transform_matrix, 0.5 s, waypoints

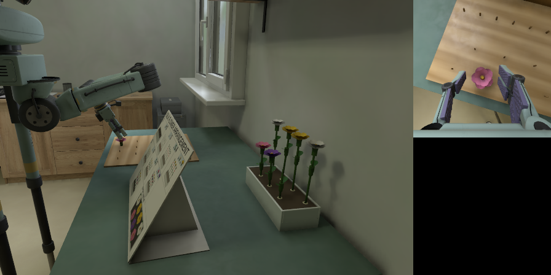R 417 387 76, 45 13 -88, 28 -96 0, 66. Base. Camera 566 -929 465, 20 93 -31, 98 -21 2
matrix: 0.847 0.278 0.453 0.417 0.246 -0.961 0.129 0.387 0.471 0.002 -0.882 0.076; gripper: 0.066
base: 0.000 0.000 0.000

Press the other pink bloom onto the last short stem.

matrix: 0.847 0.278 0.453 0.417 0.246 -0.961 0.129 0.387 0.471 0.001 -0.882 0.037
